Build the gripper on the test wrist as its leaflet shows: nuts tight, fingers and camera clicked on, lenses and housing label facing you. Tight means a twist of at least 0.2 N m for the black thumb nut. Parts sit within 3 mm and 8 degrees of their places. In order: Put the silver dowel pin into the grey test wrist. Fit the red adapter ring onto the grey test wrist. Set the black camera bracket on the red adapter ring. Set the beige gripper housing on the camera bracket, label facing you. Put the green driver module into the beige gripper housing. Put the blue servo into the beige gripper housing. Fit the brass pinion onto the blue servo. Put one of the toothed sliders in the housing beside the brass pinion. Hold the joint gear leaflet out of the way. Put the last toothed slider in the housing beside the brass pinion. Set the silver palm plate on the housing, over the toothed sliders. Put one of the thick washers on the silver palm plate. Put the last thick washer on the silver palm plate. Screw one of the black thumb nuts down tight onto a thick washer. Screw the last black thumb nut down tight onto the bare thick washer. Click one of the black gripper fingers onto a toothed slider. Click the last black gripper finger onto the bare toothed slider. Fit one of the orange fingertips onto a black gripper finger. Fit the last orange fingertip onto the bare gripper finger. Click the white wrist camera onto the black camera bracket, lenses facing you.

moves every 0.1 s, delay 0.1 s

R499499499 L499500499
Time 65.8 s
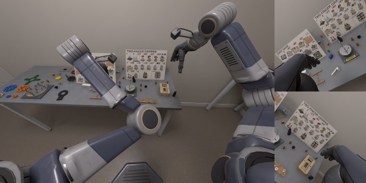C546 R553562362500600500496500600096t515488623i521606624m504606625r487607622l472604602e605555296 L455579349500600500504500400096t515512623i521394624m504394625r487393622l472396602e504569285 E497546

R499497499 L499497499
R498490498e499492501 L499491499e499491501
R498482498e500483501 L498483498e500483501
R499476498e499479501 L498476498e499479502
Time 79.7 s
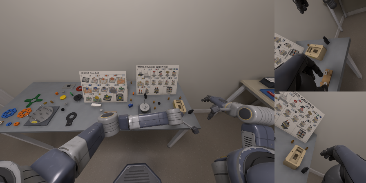C546 R605617328502598517513483598096t515488623i521606624m504606625r487607622l472604602e598616230 L563644320501600500433500426010t515472624i516436625m506456574r490460566l478461560e467602297 E497546

B531531493
B524524494
B517517496
B509509498
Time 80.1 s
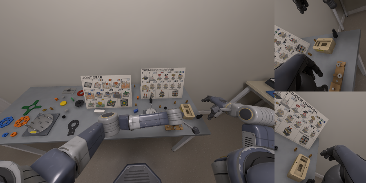C546 R606617328502598517513483598096t515488623i521606624m504606625r487607622l472604602e598616229 L564644319501600500433500426010t515472624i516436625m506456574r490460566l478461560e467602296 E497546

hold
hold
hold
hold
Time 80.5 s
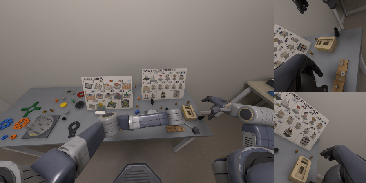C546 R606617328502598517513482598096t515488623i521606624m504606625r487607622l472604602e597616230 L563644320500600500433500426010t515472624i516436625m506456574r490460566l478461560e466602297 E497546

hold
hold
hold
hold
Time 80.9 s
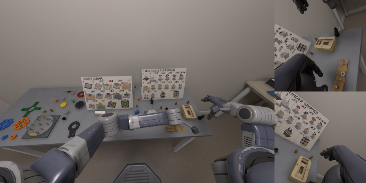C546 R605617328502598517513483598096t515488623i521606624m504606625r487607622l472604602e598616230 L563644320500600500433500426010t515472624i516436625m506456574r490460566l478461560e466602297 E497546

L499507499
L498515501
L498525503
L498531504
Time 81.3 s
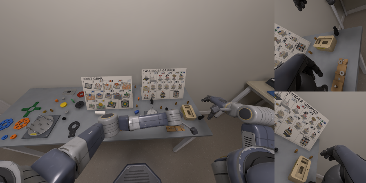C546 R605617328502598517513482598096t515488623i521606624m504606625r487607622l472604602e597616231 L563648320500600500433500426010t515472624i516436625m506456574r490460566l478461560e465603297 E497546

L498532502
L498528501
L498522499
L499515499e502501498
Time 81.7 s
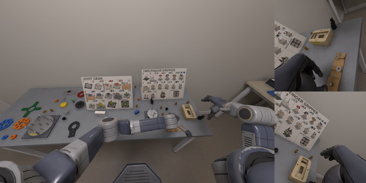C546 R605617328502598517513483598096t515488623i521606624m504606625r487607622l472604602e597616231 L562662322500600500433500426010t515472624i516436625m506456574r490460566l478461560e466607293 E497546

L499507499
hold
hold
L498505500
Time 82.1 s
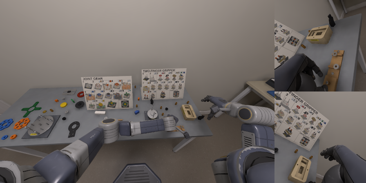C546 R605617328502598517513482598096t515488623i521606624m504606625r487607622l472604602e597616231 L562666322500600500433500426010t515472624i516436625m506456574r490460566l478461560e466608293 E497546

L498510500
L499512500
L499511500500499501500
L499509499
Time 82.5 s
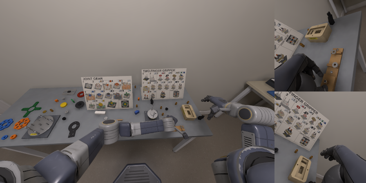C546 R605617328502598517513482598096t515488623i521606624m504606625r487607622l472604602e597616231 L562670322500600500433500426010t515472624i516436625m506456574r490460566l478461560e466609292 E497546

L499507499
hold
hold
hold
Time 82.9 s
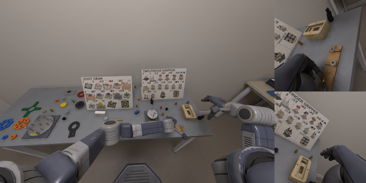C546 R605617328502598517513482598096t515488623i521606624m504606625r487607622l472604602e597616231 L562673322499600500434499425010t515472624i516436625m506456574r490460566l478461560e467609291 E497546

L499500499t500494500i500504500
hold
hold
Lt500495500i500505500
Lt500496500
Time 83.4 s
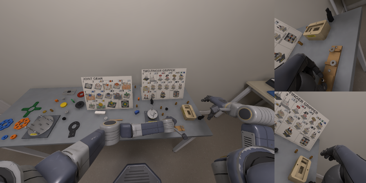C546 R605617328502598517513482598096t515488623i521606624m504606625r487607622l472604602e597616231 L562673322499600500434500425004t515466624i516439625m506456574r490460566l478461560e467609291 E497546

Lt500496500i500505500
Lt500496500i501506500
Lt500495500i501506500
Lt500499499i500503499
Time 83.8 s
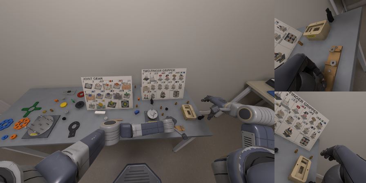C546 R605617328502598517513482598096t515488623i521606624m504606625r487607622l472604602e597616231 L562673322500600500434500425000t515462625i516441626m506456574r490460566l478461560e467609291 E497546

Lt501495498i501507497m500500498r500500498l500500499
Lm500500497r500500497l500500497
Lt501493498i501507498m500500497
Lm500500497r500500497
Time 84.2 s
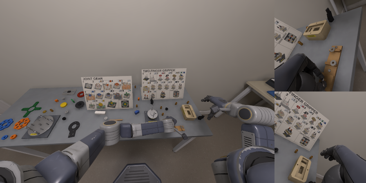C546 R605617328502598517513482598096t515488623i521606624m504606625r487607622l472604602e597616231 L562673322500600500434500425000t515462624i516443626m506456573r490460564l478460558e467609291 E497546

Lm500500497r500500497l501499498
Lm500500497r500499498l501499498
L499498498
L499493498
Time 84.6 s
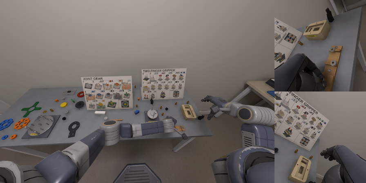C546 R605617328502598517513482598096t515488623i521606624m504606625r487607622l472604602e597616231 L562673322500600500434500425000t515462624i516444626m506456569r490460561l479460555e467609291 E497546

L499486499t500494499m500500499r500499499l500500499
L499480500
L496473503500498499500i501506498
L492466508500493500500t501494498e495491510
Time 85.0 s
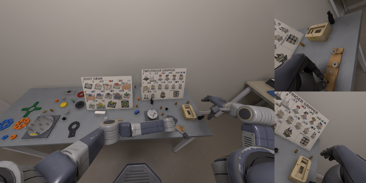C546 R605617328502598517513482598096t515488623i521606624m504606625r487607622l472604602e597616231 L562668322499600500434500425000t515462625i516444626m506456568r490459560l479459554e466609292 E497546

L484468516500486500500e495491510
L476479524500479500500e495495506
L470488529500475501500
L469492530500474501500
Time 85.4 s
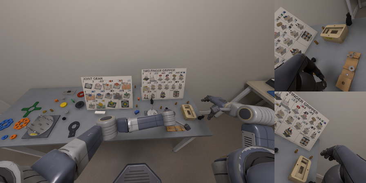C546 R605617328502598517513482598096t515488623i521606624m504606625r487607622l472604602e597616231 L555656330500600500451500413000t515462625i516444626m506456568r490458560l478459554e463606295 E497546

L470493530500473500500
L471494529500474500500
L475498525500479501500t501493498
L482504517501485501500t501494498i501505499
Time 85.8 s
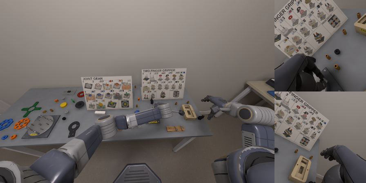C546 R605617328502598517513482598096t515488623i521606624m504606625r487607622l472604602e597616231 L542653343500600499489499401000t515462625i516444626m506456568r490458560l478459554e462605296 E497546

L490508509501491500500
L495510503500495500500
L497507501
hold
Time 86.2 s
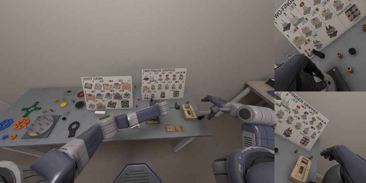C546 R605617328502598517513482598096t515488623i521606624m504606625r487607622l472604602e597616230 L537656349500600499505499400000t515461624i516443626m506456568r490458560l478459554e463605296 E497546

hold
hold
L499501499502501500500
L500501498503501499500
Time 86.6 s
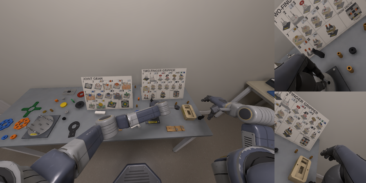C546 R605617328502598517513482598096t515488623i521606624m504606625r487607622l472604602e597616231 L537657349499600500505500400000t515461624i516443626m506456568r490458560l478459554e463605296 E497546

L499502497504500499500e497501500
L498502497504500499500
L499502497504500499500
L499502497504500499500
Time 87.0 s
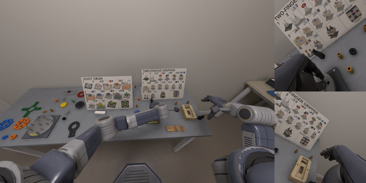C546 R605617328502598517513482598096t515488623i521606624m504606625r487607622l472604602e597616230 L537658348501600506505506400000t515461624i516443626m506456568r490458560l478459554e462607295 E497546

L499501497504500499500
L499501498504500499500
L499502498504501499500
L499502498504500499500
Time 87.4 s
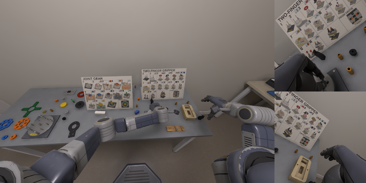C546 R605617328502598517513482598096t515488623i521606624m504606625r487607622l472604602e597616231 L537659348502599512505512401000t515461624i516443626m506456568r490458560l478459554e461608294 E497546

L499501498502500500500
hold
L499499499
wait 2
L498500499
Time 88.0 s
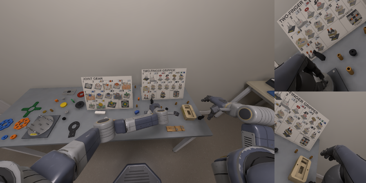C546 R605617328502598517513482598096t515488623i521606624m504606625r487607622l472604602e597616230 L537659348502599514504514401000t515461624i516443626m506456568r490458560l478459554e460609293 E497546

L498502499
L499503499500499499500
L499503499
L499501499500500500500
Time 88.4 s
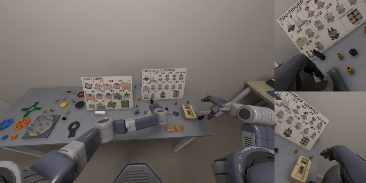C546 R605617328502598517513482598096t515488623i521606624m504606625r487607622l472604602e597616231 L537661348503599514505514401000t515461624i516443626m506456568r490458560l478459554e460609293 E497546

L499500499
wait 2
L499501499
L499502499
hold
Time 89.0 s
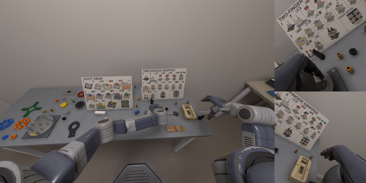C546 R605617328502598517513482598096t515488623i521606624m504606625r487607622l472604602e597616231 L537661348503599514505514401000t515461624i516443626m506456568r490458560l478459554e460610293 E497546

hold
Lt500498499i500503499
Lt500501500i500501500
Lt500502500i500499500
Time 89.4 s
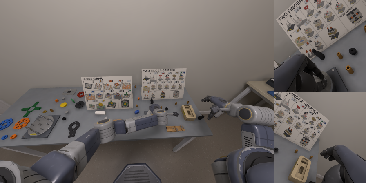C546 R605617328502598517513482598096t515488623i521606624m504606625r487607622l472604602e597616231 L537662348503599514505514401000t515461624i516443626m506456568r490458560l478459554e460610293 E497546

Lt500503500i500497500
Lt500505500i500496499
Lt500506500i499495499m500500502r500500502l500500501
Lt500507501i499497500m500501503l500501503
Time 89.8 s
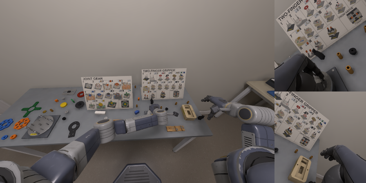C546 R605617328502598517513482598096t515488623i521606624m504606625r487607622l472604602e597616231 L537662348503599514505514401000t515463624i516441626m506456568r490458560l478459554e460610293 E497546

Lt500506501m500501504l500501504
Lt500506501i500501500m500501503r500500502l501501503
Lm500500502l501501502
Lt499505501m500500502r500500502
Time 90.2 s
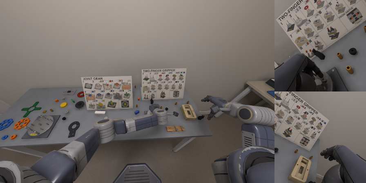C546 R605617328502598517513482598096t515488623i521606624m504606625r487607622l472604602e597616231 L537661348503599514505514401005t515468624i515438626m506457572r490459563l479461558e460610293 E497546

Lr500500502l500500501
Lm500499502
L499497498r500501501
L499489498t500504501r500501501
L499477500t500499500
L499466500t500497500
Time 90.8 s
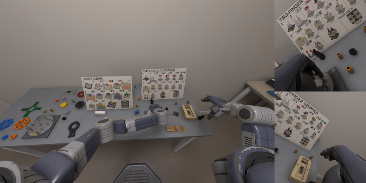C546 R605617328502598517513482598096t515488623i521606624m504606625r487607622l472604602e597616231 L537659348503599514505514401009t515472625i515439626m506456574r490459565l479461559e460609293 E497546

L498459499r500500501e498488511
L495455498t500497500e497486513
L483463498500501500500
L465480496499502501500
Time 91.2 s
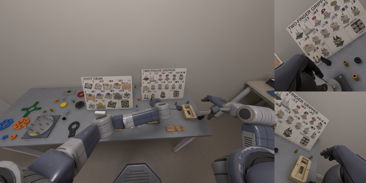C546 R605617328502598517513482598096t515488623i521606624m504606625r487607622l472604602e597616231 L536642348503599514505514401006t515469625i515439626m506456574r490460566l479461559e458605297 E497546

L451494495498502501500
L446500495498502500500e454515487
L446503494498502500500e454514483
L447503494498503501500e457514478
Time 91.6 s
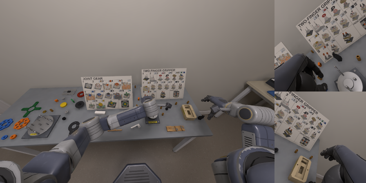C546 R605617328502598517513482598096t515488623i521606624m504606625r487607622l472604602e598616231 L517637346503599512502512401005t515467625i515439626m506456574r490460566l479461559e442610294 E497546

L448503494498503501500e460513474
L448503494498502501500e462511470
L447503495498502501500e465510467
L447502495498503501500e467508465
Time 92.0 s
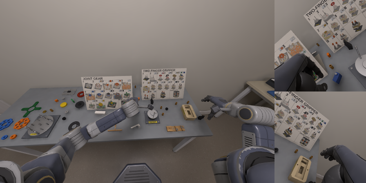C546 R606617328502598517513482598096t515488623i521606624m504606625r487607622l472604602e598616231 L494639344503600510498510400005t515467625i515439626m506456574r490460566l479461559e423616282 E497546

L447502494e470506464
L447503494498502500500e472503464
L446503495498503500500e474501464
L446502495498502501500e477498466
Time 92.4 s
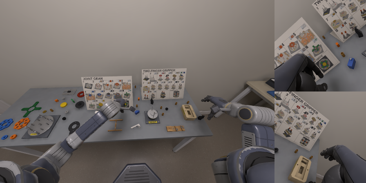C546 R606617328502598517513482598096t515488623i521606624m504606625r487607622l472604602e598616231 L471640342502600507494507400005t515467625i515439626m506456574r490460566l479461559e410619266 E497546

L446502494498502501500e479495468
L447503494498502501500e480493469
L447503495498502501500e481491472
L447502495498503501500e482489474
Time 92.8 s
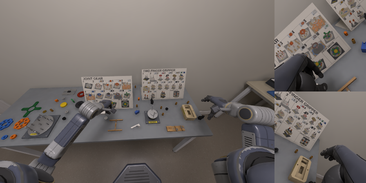C546 R606617328502598517513482598096t515488623i521606624m504606625r487607622l472604602e598616231 L448642340502600505490505401005t515467625i515439626m506456574r490460566l479461559e400617251 E497546

L447502494e483487476
L447503495499502500500
L449503495498503501500
L451502495
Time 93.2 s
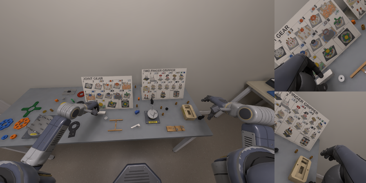C546 R606617328502598517513482598096t515488623i521606624m504606625r487607622l472604602e598616231 L425643338501600502486502401005t515467625i515439626m506456574r490460566l479461559e393612240 E497546

L459501495499502500500
L471501496
L483501498
L493500499500500501500
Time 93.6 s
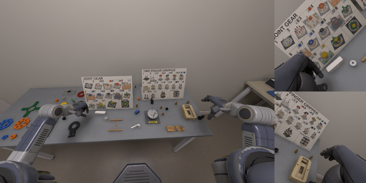C546 R606617328502598517513482598096t515488623i521606624m504606625r487607622l472604602e598616231 L407644336501600501483501401005t515467625i515439626m506456574r490460566l479461559e390608235 E497546

hold
hold
hold
hold
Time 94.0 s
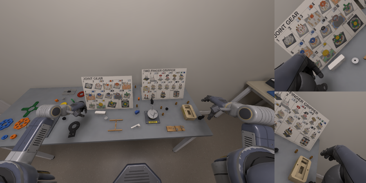C546 R606617328502598517513482598096t515488623i521606624m504606625r487607622l472604602e598616231 L405644336500600500483500401005t515467625i515439626m506456574r490460566l479461559e389608235 E497546

hold
L502500499
hold
hold
hold
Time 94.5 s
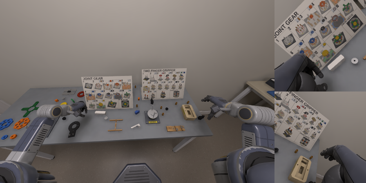C546 R606617328502598517513482598096t515488623i521606624m504606625r487607622l472604602e598616231 L405644336500600500483500401005t515467625i515439626m506456574r490460566l479461559e389608235 E497546

B502502500
B508508500
B516518500
B523527500
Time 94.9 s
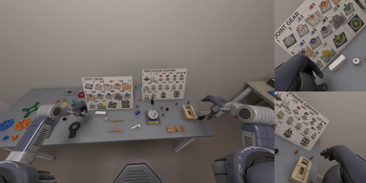C546 R605617329502598518513482597096t515488623i521606624m504606625r487607622l472604602e598616231 L405643337499600501483501401005t515467625i515439626m506456574r490460566l479461559e389608236 E497546

R494499503 L495503502499500499500 B530534501
B536540501
B540544500
B541546500
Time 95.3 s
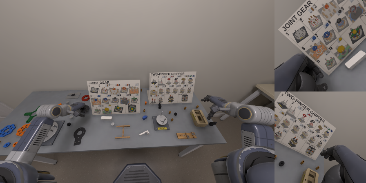C546 R605617329502598517513482598096t515488623i521606624m504606625r487607622l472604602e601616229 L405644336500600500483500401005t515467625i515439626m506456574r490460566l479461559e392608233 E497546

B541547500
B540545500
B538542501
B533537501
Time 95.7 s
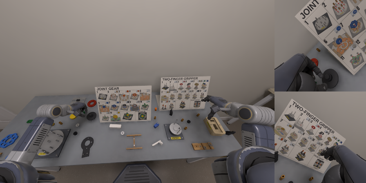C546 R606617328502598517513483598096t515488623i521606624m504606625r487607622l472604602e601616229 L406644336500600500483500401005t515467625i515439626m506456574r490460566l479461559e392608233 E497546

B527530500
B519521500
B511513500
hold
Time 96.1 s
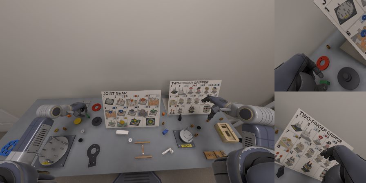C546 R606617328503598517513483598096t515488623i521606624m504606625r487607622l472604602e600616229 L406644335501600500483500401005t515467625i515439626m506456574r490460566l479461559e391608233 E497546

hold
hold
hold
hold
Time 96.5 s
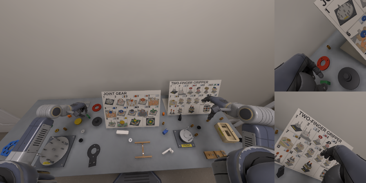C546 R606617328502598518513482598096t515488623i521606624m504606625r487607622l472604602e597616231 L405644336500600500483500401005t515467625i515439626m506456574r490460566l479461559e389608236 E497546

hold
hold
hold
hold
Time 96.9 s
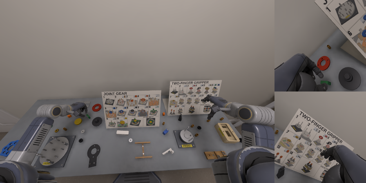C546 R606617328502598517513483598096t515488623i521606624m504606625r487607622l472604602e598616231 L405644336500600500483500401005t515467625i515439626m506456574r490460566l479461559e389608235 E497546

hold
Lt500501500i500499500
Lt500507501i500491502m499500507r500501502
Lt500521502i500476502m499495524r500503515l501502509
Lt500535500i503468500m497471544r498485544l500497531
